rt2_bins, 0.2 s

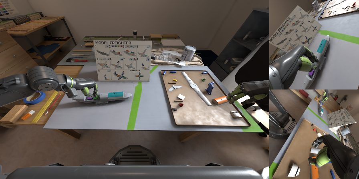R 358 -544 133, 0 1 -100, 21 98 1, 43, tips 15 18 124, 24 75 125, 7 76 125, -10 41 66, -22 39 59. L 394 221 142, 0 -1 -100, -84 54 -1, 0, tips 15 -41 124, 24 -49 125, 6 -50 125, -10 -41 61, -21 -40 55. Base. Head 0 49. Camera 98 -1 535, 65 0 -76, 0 -100 0

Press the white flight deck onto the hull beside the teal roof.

0 115 92 122 129 128 146 140 128 128 128 128 128 128 128 128 128 128 128 128 128 128 128 128 128 128 128 128 128 255 128 128 128 128 128 128 128 128 128 128 128 128 128 128 128 128 128 128 128 128
